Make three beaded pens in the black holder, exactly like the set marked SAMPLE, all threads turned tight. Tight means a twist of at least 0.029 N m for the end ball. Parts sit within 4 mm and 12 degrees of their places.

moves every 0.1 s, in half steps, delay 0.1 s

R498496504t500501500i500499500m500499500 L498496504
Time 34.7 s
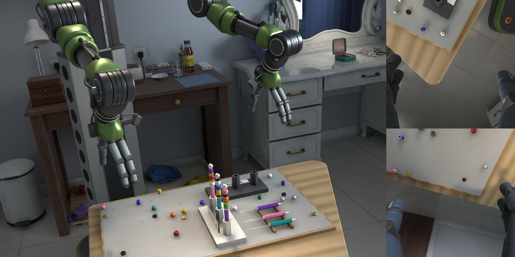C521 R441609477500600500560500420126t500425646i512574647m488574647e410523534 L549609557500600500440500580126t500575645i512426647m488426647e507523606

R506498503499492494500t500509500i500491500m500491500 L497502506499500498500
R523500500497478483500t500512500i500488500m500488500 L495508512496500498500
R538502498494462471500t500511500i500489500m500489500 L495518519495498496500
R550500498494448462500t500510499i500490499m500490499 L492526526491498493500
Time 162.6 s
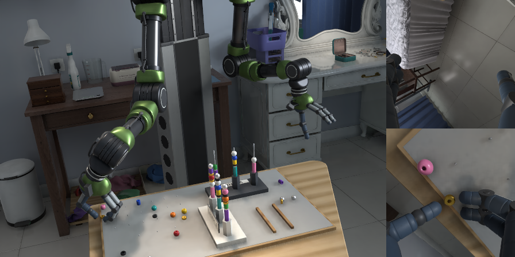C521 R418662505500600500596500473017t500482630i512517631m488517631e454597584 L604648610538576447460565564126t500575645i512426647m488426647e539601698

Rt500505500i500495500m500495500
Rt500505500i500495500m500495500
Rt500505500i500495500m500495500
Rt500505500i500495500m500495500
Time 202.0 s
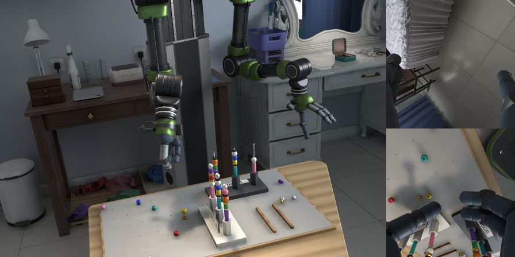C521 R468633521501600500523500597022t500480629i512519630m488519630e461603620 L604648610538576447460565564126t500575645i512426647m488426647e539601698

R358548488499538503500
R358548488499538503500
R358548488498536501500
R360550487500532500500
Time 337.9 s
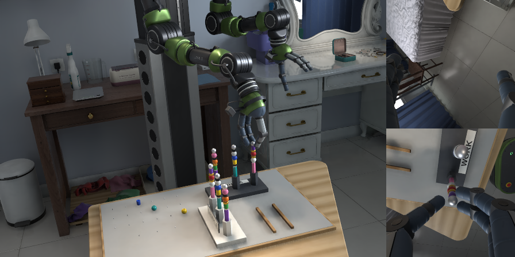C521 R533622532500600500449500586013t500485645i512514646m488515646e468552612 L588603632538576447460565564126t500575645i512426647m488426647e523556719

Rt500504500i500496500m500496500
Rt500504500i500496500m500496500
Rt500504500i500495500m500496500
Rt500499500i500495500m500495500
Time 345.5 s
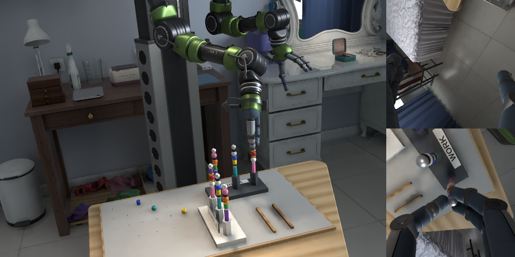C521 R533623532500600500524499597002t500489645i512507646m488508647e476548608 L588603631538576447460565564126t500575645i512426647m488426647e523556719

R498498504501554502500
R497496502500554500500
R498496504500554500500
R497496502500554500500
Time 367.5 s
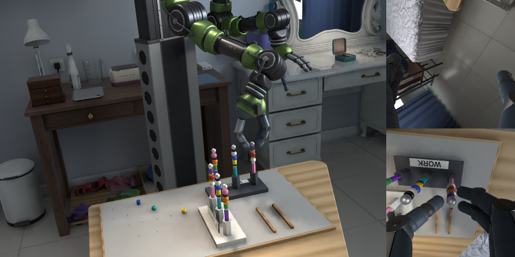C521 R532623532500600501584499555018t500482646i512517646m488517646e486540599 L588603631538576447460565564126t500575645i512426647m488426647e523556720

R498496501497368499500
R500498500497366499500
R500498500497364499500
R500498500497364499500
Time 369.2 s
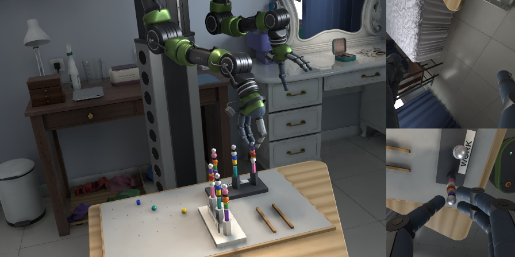C521 R533622532500600500450500586011t500486646i512514646m488514646e468552612 L588603631538576447460565564126t500575645i512426647m488426647e523556719

Rt500505500i500495500m500495500
Rt500505500i500495500m500495500
Rt500501500i500500499m500495500
Rm500495500
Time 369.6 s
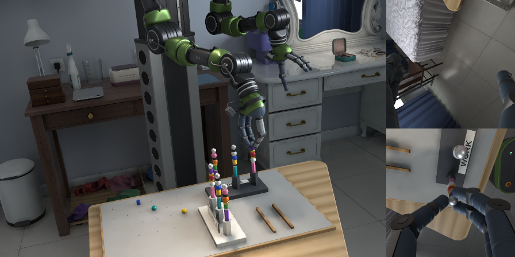C521 R533622532500600501450500586004t500489646i512511647m488510647e468552612 L588603632538576447460565564126t500575645i512426647m488426647e523556719

Rt500503499i500498499m500499499
Rt500507497i500495499m500498498
Rt500509497i500493499m500497498
Rt500506497i500494498
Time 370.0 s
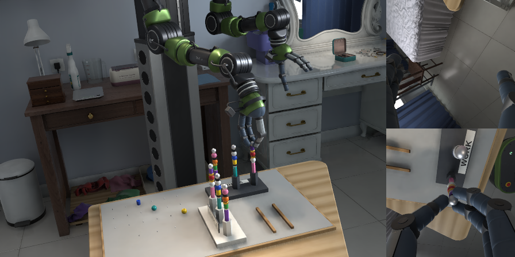C521 R533622532500600501450499586002t500490646i512511647m488509647e468552612 L588603631538576447460565564126t500575645i512426647m488426647e523556719

R499500503500508500500t500505498
R499500503498522501500i500495498m500495498
R499498503498538501500
R498498501498548501500
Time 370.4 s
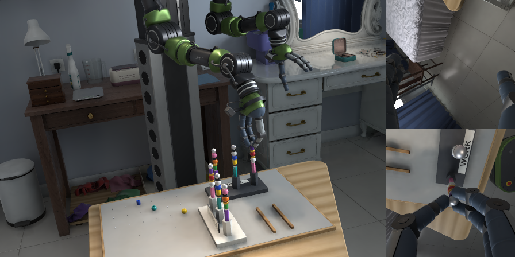C521 R533623532500600501453499588001t500491645i512510647m488509647e469552612 L588603631538576447460565564126t500575645i512426647m488426647e523556719

R498498501499552498500
R497498499499554498500
R498498501500554500500
R498498501500554500500
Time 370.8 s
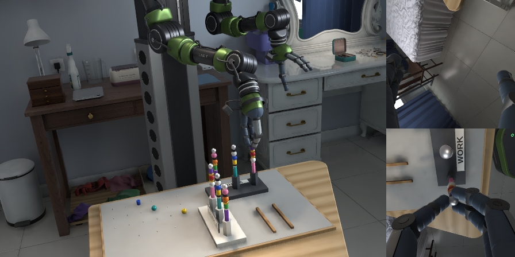C521 R533623532500600500480500598001t500491645i512510646m488509646e471551611 L588603631538576447460565564126t500575645i512426647m488426647e523556719

R497498502498556501500
R497498502498556501500
R497498502498556501500
R497498502500554500500
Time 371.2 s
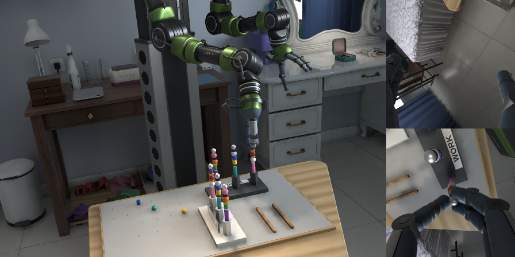C521 R533623532500600500510500600001t500491645i512509646m488508646e475549609 L588603631538576447460565564126t500575645i512426647m488426647e523556719

R497498502500554500500
R497498502500554500500
R498498501500554500500
R498498501500554500500
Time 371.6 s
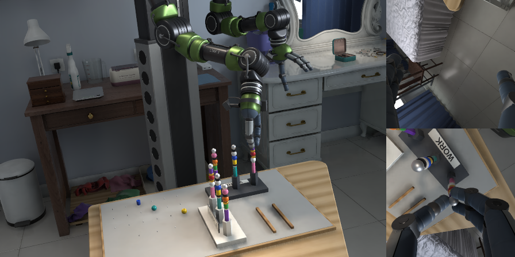C521 R532623532500600500538500593001t500491646i512508646m488509646e478547607 L588603631538576447460565564126t500575645i512426647m488426647e523556719

R499498503500554500500
R498498504500554500500
R498496504501554502500
R498496504501556502500
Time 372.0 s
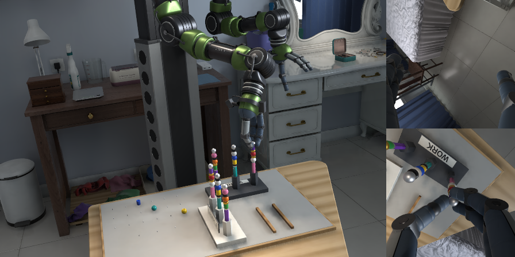C521 R532623532501600500560500580001t500491646i512507646m488509646e482544604 L588603631538576447460565564126t500575645i512426647m488426647e523556719

R498496504501556502500
R499496503500556500500
R497498502500554500500
R497498502500554500500
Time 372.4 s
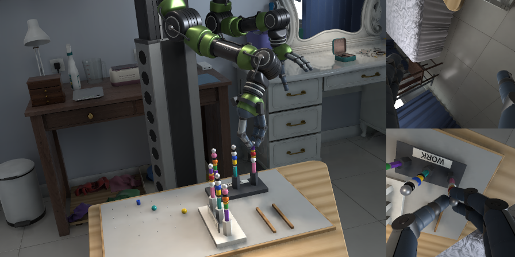C521 R532623533500600500583500556001t500491646i512508646m488509646e487539599 L588603631538576447460565564126t500575645i512426647m488426647e523556720

R497498502500544500500
R497498502500530500500
Rt500506497
hold
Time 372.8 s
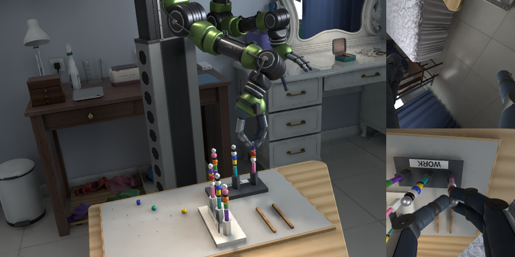C521 R532623533500600500593500537000t500491645i512508646m488509646e490535595 L588603632538576447460565564126t500575645i512426647m488426647e523556720

Ri500497499
Rt500506498
hold
R498498501500506500500
R498498501500518500500
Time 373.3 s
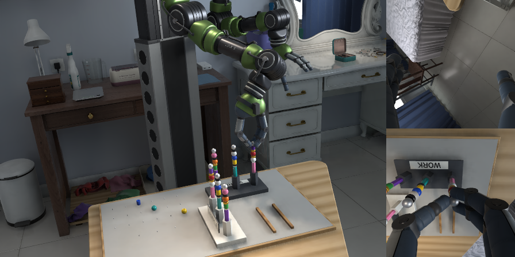C521 R532623533500600500594500535000t500491645i512508646m488509646e490535595 L588603632538576447460565564126t500575645i512426647m488426647e523556720

R499498503500528500500i500496499
R498498504500534500500t500507497
R498496504500532500500
Rm500494498
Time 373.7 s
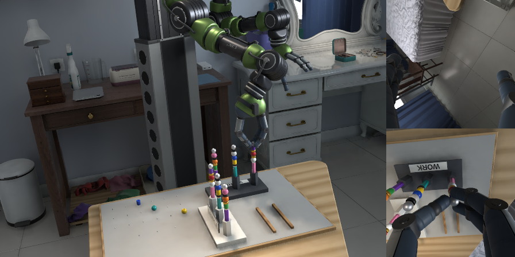C521 R532623533500600500597500524000t500491645i512508646m488509646e492533593 L588603632538576447460565564126t500575645i512426647m488426647e523556720

hold
hold
hold
hold
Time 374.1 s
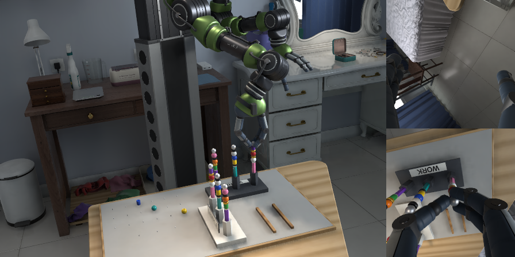C521 R532623533500600500599500515000t500491645i512507646m488509647e493531591 L588603631538576447460565564126t500575645i512426647m488426647e523556720

hold
hold
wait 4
Rt500506497i500498498m500495498
Rt500499499i500502500m500500499
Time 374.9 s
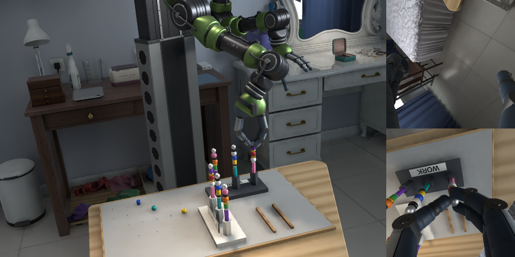C521 R532623533500600500599500515000t500491645i512508646m488509647e493531591 L588603631538576447460565564126t500575645i512426647m488426647e523556720

Rt500492500i500508500m500506500
Rt500490500i500509501m500508500
Ri500509500m500508500
Ri500505500m500505500
Ri500502500m500502500
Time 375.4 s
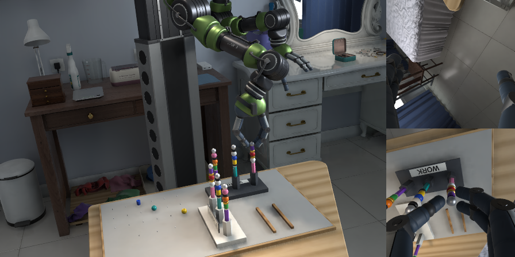C521 R532622533500600500599500515018t500482645i512517646m488517646e493531591 L588603632538576447460565564126t500575645i512426647m488426647e523556720

hold
R498498501500484500500
R498498501500456500500
R498498501500418500500
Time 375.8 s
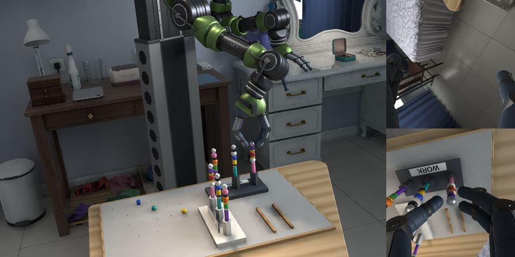C521 R532622533500600500598500522020t500481645i512518646m488518646e492532592 L588603631538576447460565564126t500575645i512426647m488426647e523556720

R498498501500386500500
R497496499500372500500
R497496499498376501500
R497496499497400502500
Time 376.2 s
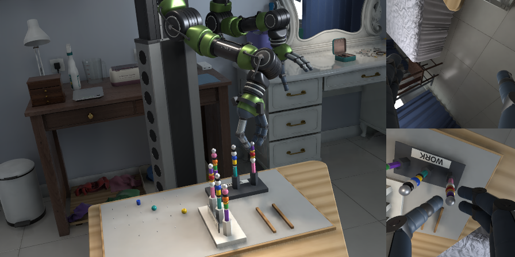C521 R532622532500600501567499574020t500481645i512518646m488518646e484543602 L588603632538576447460565564126t500575645i512426647m488426647e523556720

R497498499496436500500
hold
hold
hold
